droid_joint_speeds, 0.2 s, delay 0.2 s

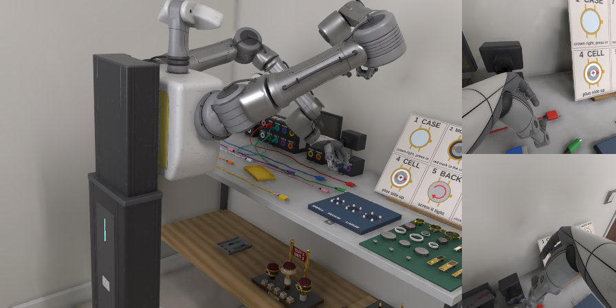R joints 120 73 -90 106 -102 72 -62, 645 -178 395, 41 42 -81, 71 -70 0, 22, tips 15 24 122, 17 77 124, 7 47 80, -11 44 71. L joints 109 20 -117 85 -135 25 -35, 663 -152 53, 0 -58 -82, -100 -1 0, 17, tips 16 -27 122, 18 -75 123, 7 -47 80, -11 -44 71. Torso joints 635. Base. Camera -720 -1198 655, 60 73 -32, 78 -62 6

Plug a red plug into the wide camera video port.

[0.00, 0.00, 0.00, 0.00, 0.00, 0.00, 0.00, 0.79, 0.000, 0.000, 0.000, 0.000, 0.000, 0.000, 0.000, 0.000, 0.000, 0.000, 0.000, 0.000, 0.00, 0.00, 0.00, 0.00, 0.00, 0.00, 0.00, 0.84, 0.000, 0.000, 0.000, 0.000, 0.000, 0.000, 0.000, 0.000, 0.000, 0.000, 0.000, 0.000, 0.000, 0.000, 0.000, 0.00]
